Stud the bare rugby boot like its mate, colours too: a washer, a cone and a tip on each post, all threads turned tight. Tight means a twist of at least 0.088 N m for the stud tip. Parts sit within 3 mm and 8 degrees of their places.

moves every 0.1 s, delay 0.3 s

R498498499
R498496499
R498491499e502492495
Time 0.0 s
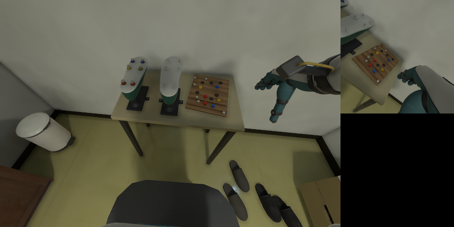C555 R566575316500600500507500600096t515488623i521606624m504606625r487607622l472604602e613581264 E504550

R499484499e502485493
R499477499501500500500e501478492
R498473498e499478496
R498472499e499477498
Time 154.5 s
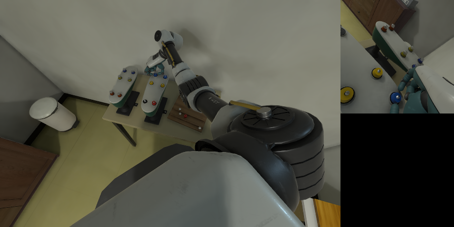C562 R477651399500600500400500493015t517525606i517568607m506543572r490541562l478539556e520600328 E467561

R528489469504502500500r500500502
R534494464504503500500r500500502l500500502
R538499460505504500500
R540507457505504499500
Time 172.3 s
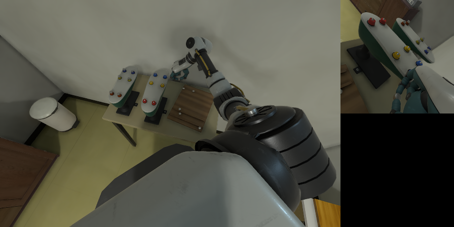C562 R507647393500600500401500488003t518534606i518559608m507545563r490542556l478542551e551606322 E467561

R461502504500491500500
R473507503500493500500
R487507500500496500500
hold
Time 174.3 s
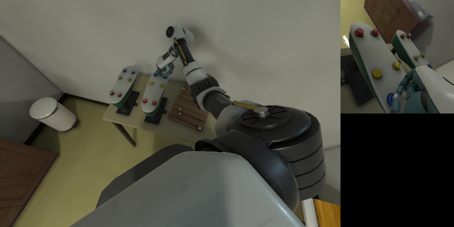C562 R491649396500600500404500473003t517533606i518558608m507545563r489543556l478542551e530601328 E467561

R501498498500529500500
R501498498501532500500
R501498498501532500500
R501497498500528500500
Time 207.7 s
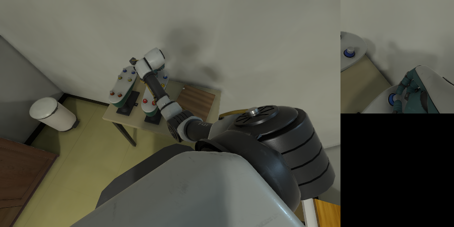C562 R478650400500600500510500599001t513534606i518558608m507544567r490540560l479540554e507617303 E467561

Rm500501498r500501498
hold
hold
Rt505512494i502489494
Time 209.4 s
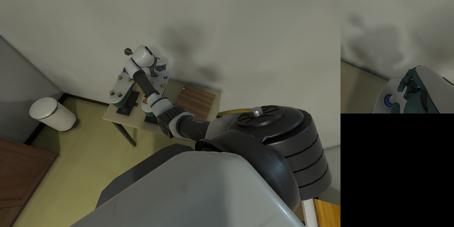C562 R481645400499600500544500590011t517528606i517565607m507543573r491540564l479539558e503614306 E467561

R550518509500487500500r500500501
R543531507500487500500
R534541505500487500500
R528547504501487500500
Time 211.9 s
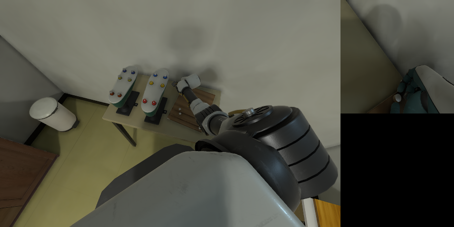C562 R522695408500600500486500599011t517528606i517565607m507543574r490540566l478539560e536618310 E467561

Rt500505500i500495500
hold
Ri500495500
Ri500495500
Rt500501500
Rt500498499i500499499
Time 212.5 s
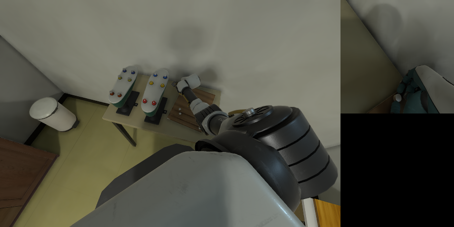C562 R522695408500600500486500599005t517532606i518561608m507543574r490540566l478539560e536618310 E467561

Rt501501498i501498498m500500499r500500498l500500499
Rt501504497i501496497m500500497r500500497l501500497
Rt501505498r500500497
Rt500505499i500495499m500500497r500500497l501501497
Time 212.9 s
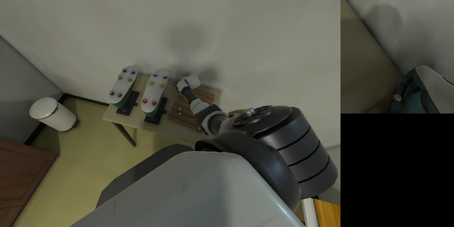C562 R522695408500600500486500599005t517531606i518559607m507543574r490540566l478539560e536618310 E467561

Ri501494498m500500497r500500497l501501497
Rm500500497r500500497
Rt500505498i501494497m500500497r500500497l500500498
Rt501505498m500500497r500500497l500500498
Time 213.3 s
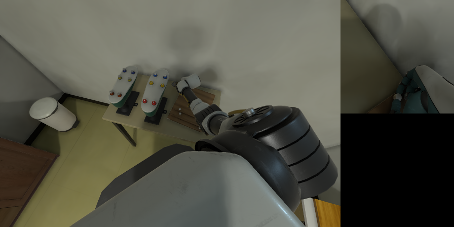C562 R522695408500600500486500599002t518533606i518559607m507543570r490540562l479539556e536618310 E467561

R500494499500499500500
R500486499500496500500m500500497r499501498l500501498
R498474497500491500500
R493462493500485500500
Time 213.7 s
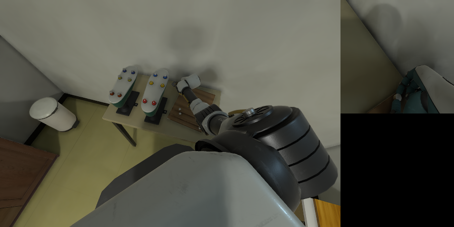C562 R522695408500600500486500599002t518534606i518558608m507543566r491540558l479540553e536618309 E467561

R488451490500481500500m500501499r500501499l500501499
R484444487500479500500
R482441485499479501500
R481442484499479501500m500501499r500502499
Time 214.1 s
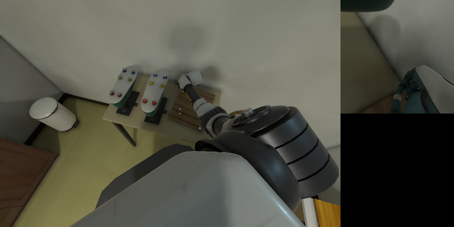C562 R520682406500600501469500595002t518534606i518558608m507544564r490541557l478541551e545620306 E467561

R479443483499479500500
R478444482500480500500
R473448478500480500500
R467456473499479500500
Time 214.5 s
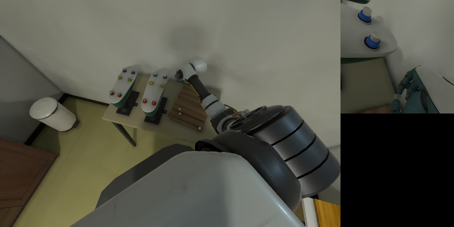C562 R513660400500600500443500582003t518534606i518558608m507545563r490543556l478542551e554618306 E467561

R460470469499479501500
R456484466499479501500
R459498468499481500500
R468506475499484500500
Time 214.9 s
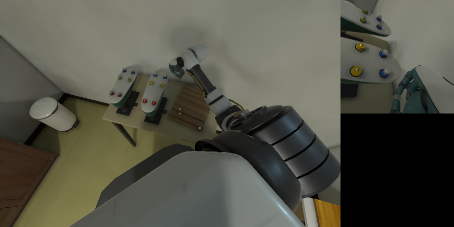C562 R501643391500600501423500563003t518534606i518558608m507545562r490543556l478542551e553617307 E467561

R480507485500490500500
R491504493500495501500
hold
hold
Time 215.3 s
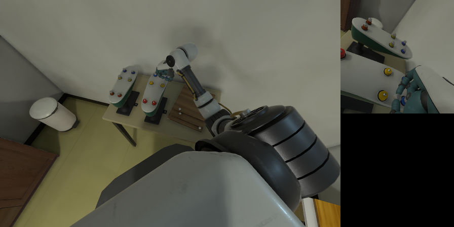C562 R488644381500600500411500545003t518534606i518558608m507545562r490543556l478542551e544621304 E467561

hold
R499502499
R499506498
R500508498
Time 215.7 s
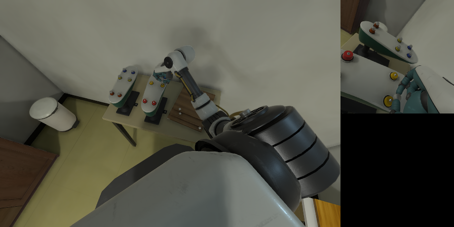C562 R488645380499600500410499544003t518534606i518558608m507545562r490543556l478542551e543621304 E467561

R500506499
R500504499
R499503499
R499502499
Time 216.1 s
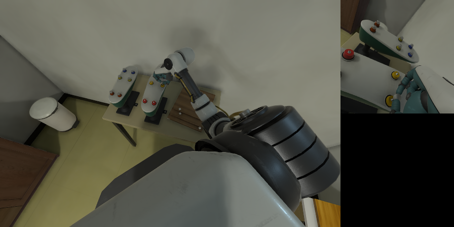C562 R488648380499600500410499544003t518534606i518558608m507545562r490543556l478542551e543622303 E467561

R499502499500501499500
R500500499500508500500
R500499499500516500500
R500499498500524500500
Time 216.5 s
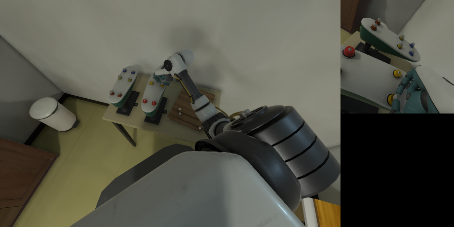C562 R488649380499600500410499544003t518533606i518558608m507545562r490543556l478542551e543622302 E467561

R500499499500529499500
R500498498500532499500
R500498498500532500500
R500497498501528500500
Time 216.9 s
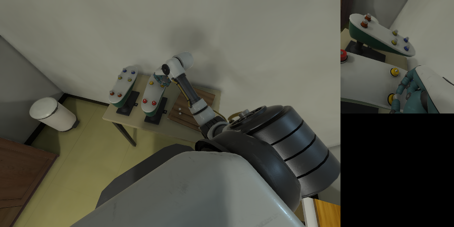C562 R488650380500600500427500568003t518533606i518558607m507545562r490543556l478542551e539625297 E467561

R500496498501523500500
R500496499500513499500
hold
hold
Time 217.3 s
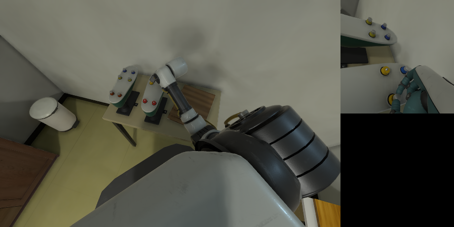C562 R488649380499600500459499591003t518534606i518559608m507545562r490543556l478542551e530628290 E467561

R500498499t499504498i501495497
R500499499500498500500t500501499i501498499
R500499499500485500500t500499500i500501500
R500499501500473500500t500497500i499503500
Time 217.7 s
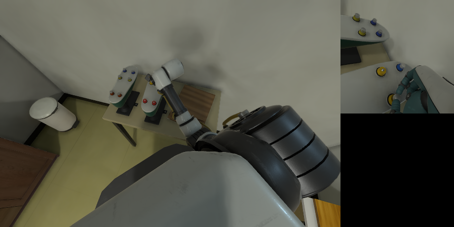C562 R488649380500600500462500593003t518533606i518558608m507545562r490543556l478542551e528628290 E467561

R500499509500477500500t500496501i499503500
R501499515500489500500
R498499505t500499499
R494499491i500501500
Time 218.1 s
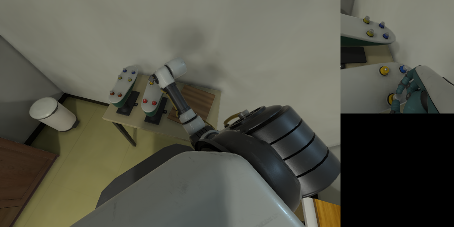C562 R488650382500600500441500580008t518530607i518561608m507545562r490543556l478542551e535626295 E467561

R487498487
R483498491
R494497488
R508498483
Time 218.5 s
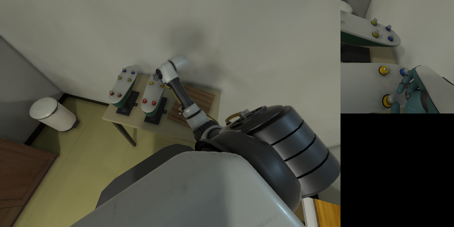C562 R487650381500600500439500579010t517528607i518563608m507545562r490543556l478542551e533626294 E467561

R514499491500500500500t500501500i500501500m500499503r500498502l500499502
R511498505m500498507r500499504l500499503
R512498509m500498507r500499503l500499503
R515499507m500500505
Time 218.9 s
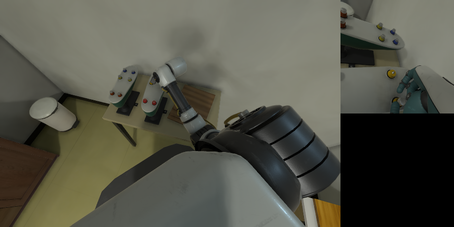C562 R488649377500600500439500579010t518529606i518563608m507545563r490543556l478542551e536627291 E467561

R504500511r500500502l500500502
R491500516i500497498
R485498507i500499499m500500501r500500503
R488499492m499500502l500500502
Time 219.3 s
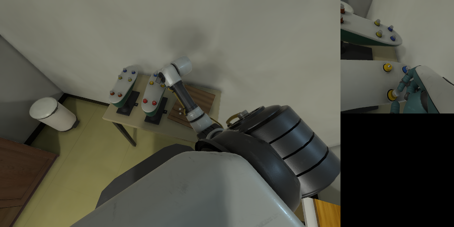C562 R492650380500600500439500579009t518530606i518565609m507543570r490541559l478540554e540626294 E467561

R486499488r500500502
R483499491t503501500m500500502r500500502
R494498488l501500501
R508498483t501503499r500499501
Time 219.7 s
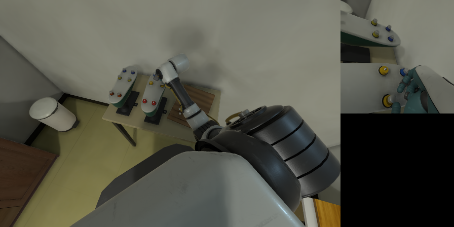C562 R487650381500600500438500579009t516529607i518564607m506544572r490541563l478540557e533626294 E467561

R514499492t500501500r500499501
R511498505r500499501l500499501
R512498509m500500501
R515499507r500500501
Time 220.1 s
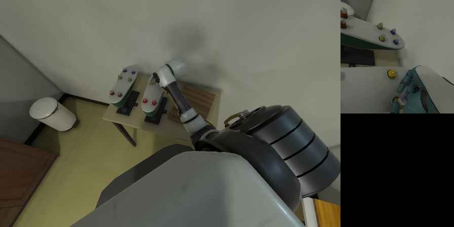C562 R488650377500600500439500579008t518531606i518564607m507544573r490541564l478540558e536627291 E467561

R504500511i500498500l501500501
R491500516i500497500
R485498507i500499500
R488498492
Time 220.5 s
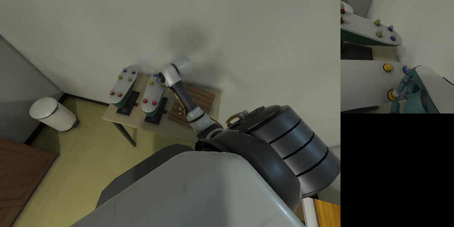C562 R492650381500600500439500579008t518531607i518564608m507543574r490540566l478539559e539626294 E467561

R486499488
R483499491t503501499
R494498488
R508498483
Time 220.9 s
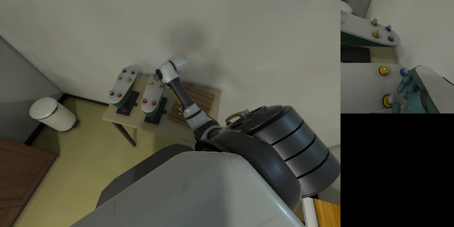C562 R488650382500600500439500579009t515529607i518563608m507543574r490540566l479539559e533626294 E467561

R514499491
R511498505
R512498509
R516498507
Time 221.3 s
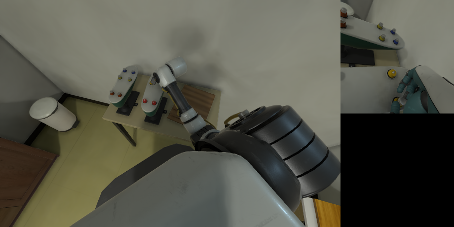C562 R488650377500600500439500579008t518530606i518563608m507543574r490540566l479539559e536628291 E467561

R505500511
R491500516
R485499507
R487498493
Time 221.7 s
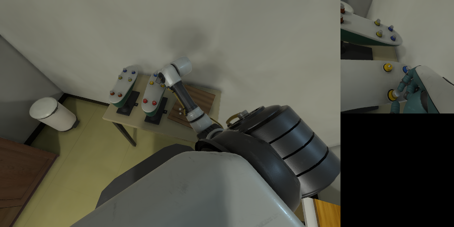C562 R492650381500600500439500579008t518530606i518564608m507543574r490540566l479539559e540626294 E467561

R486499489
R483499491t503500500
R493498487t503501500
R507498483t502502499
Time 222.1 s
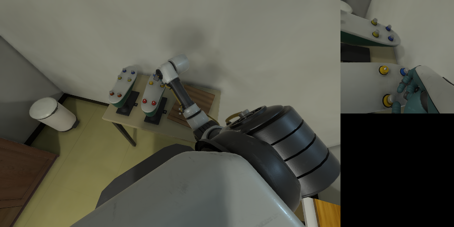C562 R487650381500600500438500579009t515529607i518564608m507543574r490540566l479539559e533626294 E467561

R514499492t500501500
R512499505
R512498509t499500500
R515499507
